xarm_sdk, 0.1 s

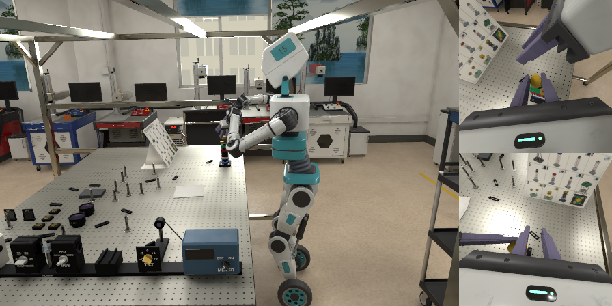R 525 -216 236, 65 16 -74, 24 -97 0, 31. L 474 -175 204, 42 -58 -70, -81 -59 0, 30. Base. Camera -1 1916 741, 20 -94 -29, -98 -20 -2
right.set_servo_cartesian([525.1, -216.3, 235.7, 180.0, -42.1, 14.1])
right.set_gripper_position(204)
left.set_servo_cartesian([473.7, -174.6, 203.8, -179.7, -45.7, -54.1])
left.set_gripper_position(198)
base.move(0.0, 0.0, 0.0)

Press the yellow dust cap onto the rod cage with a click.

right.set_servo_cartesian([525.1, -216.2, 235.7, 180.0, -42.1, 14.1])
left.set_servo_cartesian([471.0, -183.3, 188.8, -179.8, -46.0, -54.4])
left.set_gripper_position(0)
